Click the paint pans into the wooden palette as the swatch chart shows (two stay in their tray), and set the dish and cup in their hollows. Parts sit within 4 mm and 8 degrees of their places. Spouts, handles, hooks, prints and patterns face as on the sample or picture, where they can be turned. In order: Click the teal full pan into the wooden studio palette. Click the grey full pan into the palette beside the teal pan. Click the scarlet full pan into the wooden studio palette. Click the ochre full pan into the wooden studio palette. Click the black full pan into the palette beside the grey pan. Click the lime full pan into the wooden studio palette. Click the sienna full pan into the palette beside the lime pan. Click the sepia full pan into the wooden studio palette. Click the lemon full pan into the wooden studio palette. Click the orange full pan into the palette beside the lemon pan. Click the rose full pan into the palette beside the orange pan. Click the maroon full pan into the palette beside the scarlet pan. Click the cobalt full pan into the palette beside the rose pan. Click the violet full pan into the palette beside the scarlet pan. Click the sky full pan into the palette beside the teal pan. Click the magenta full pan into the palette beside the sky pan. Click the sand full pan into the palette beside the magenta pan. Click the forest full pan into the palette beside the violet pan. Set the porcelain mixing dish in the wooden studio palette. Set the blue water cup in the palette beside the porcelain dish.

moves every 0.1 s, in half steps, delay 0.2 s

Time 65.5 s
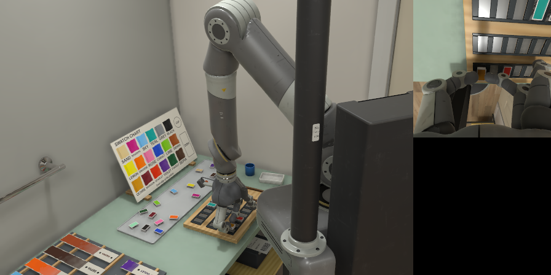C525 R507704520502600505551495586011t500480658i530611668m500515660r470611667e512541485

R500512500t500516491i500493504m500476485r500492505
R500514500i500493504m500475484r500493504
R500518500t500517491i500493504m500474484r500493504
R500522500t500517490i500493503r500494503
Ri500494503m500473483
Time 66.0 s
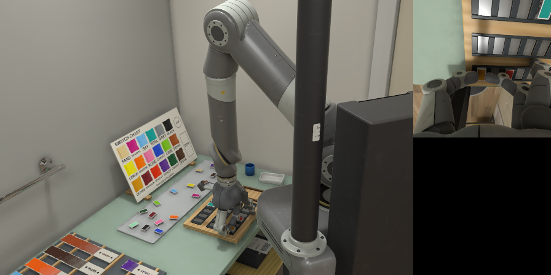C525 R507706520502600505550495586011t500481658i530605671m500515660r470603672e511543489

Rt500518490i500494503m500472482r500494503
hold
Ri500494503m500472483r500493503
R500518500t500513493i500496502m500478488r500495502
R500512500t500505498i500499500m500492497r500499501
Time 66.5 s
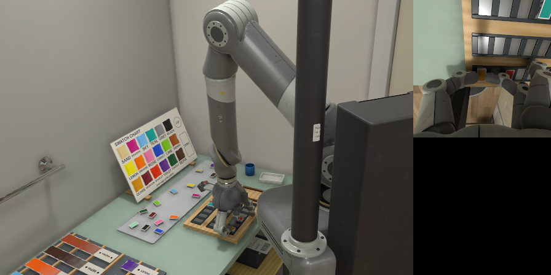C525 R507707520502600506550494586011t500481657i530600673m500516659r470601673e511543488

R500506500t500499500i500501500m500500501r500501500
R500504500t500498500m500502500
R500498500t500497500m500503500
R500490500t500497500i500499500
R496478502t500497500i500500499m500503500
